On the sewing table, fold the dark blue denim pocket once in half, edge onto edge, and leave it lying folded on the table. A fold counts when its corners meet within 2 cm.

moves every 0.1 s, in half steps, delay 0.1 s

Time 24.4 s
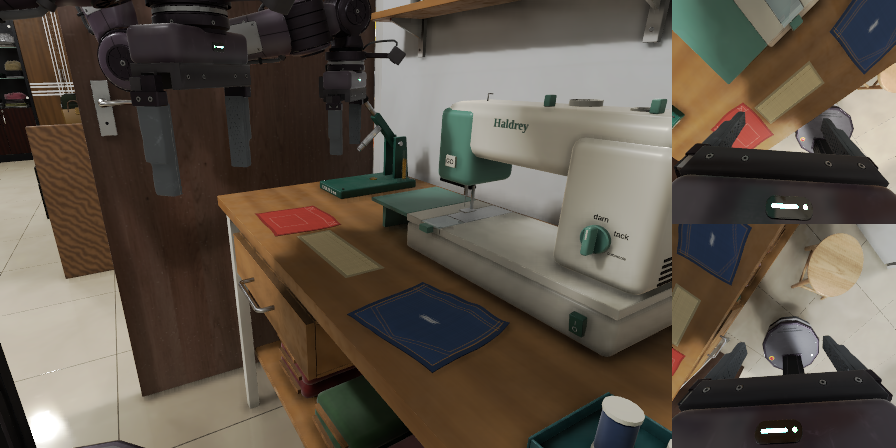C519 R470524350500600500470500405110e387493323 L505533439500600500470500405110e418493434

R497498500 L497498500
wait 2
Le511496509
L506500489500500500460
L522504474500500500460
L538506456500498500460
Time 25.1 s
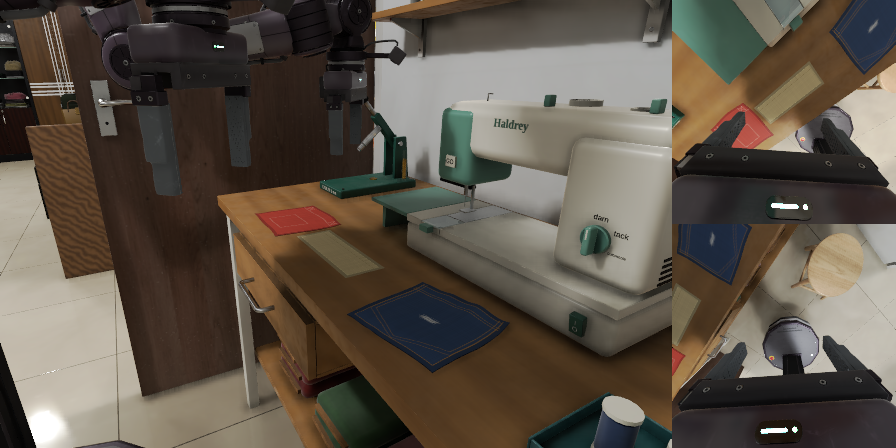C519 R470524350500600500470500405110e387493323 L506533437500600500470500405110e421492434

L550506439501492499500
R497500497 L554506427501482499500
L555502421499472499460e569466454
L550494419499466499460e574456447
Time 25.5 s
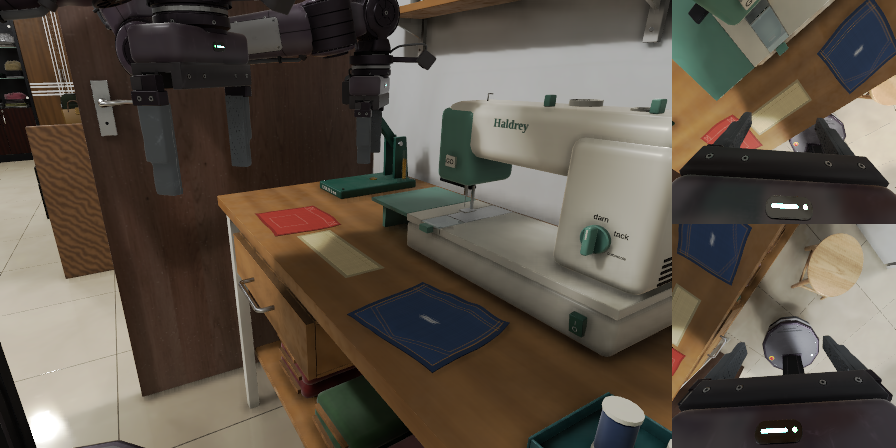C519 R470524350500600500470500405110e386493323 L518535424499600500480500402077e433487426

L546488418501466499460e570450440
L542484416501466499500
L538478415500464500500
L532472415499464499500
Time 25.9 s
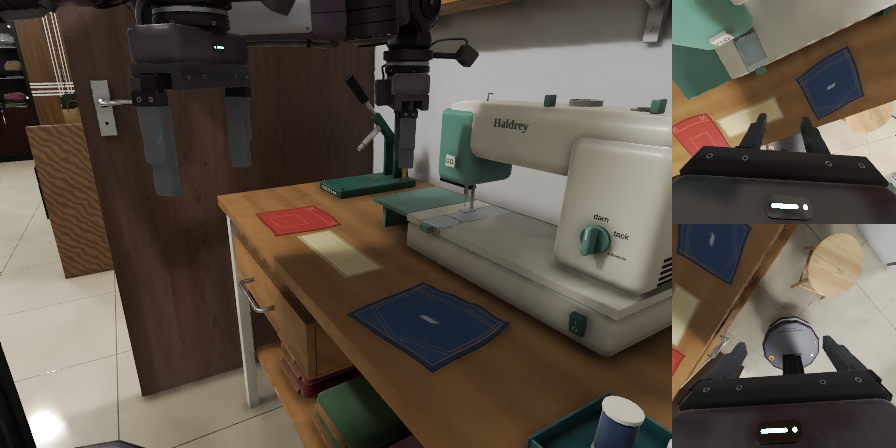C519 R470524350500600500470500405110e386493323 L529533405499600500507500400034e446476413

L528468413499464499500
L525466413500464500500
L519462413501464499500
L515458414500466497500
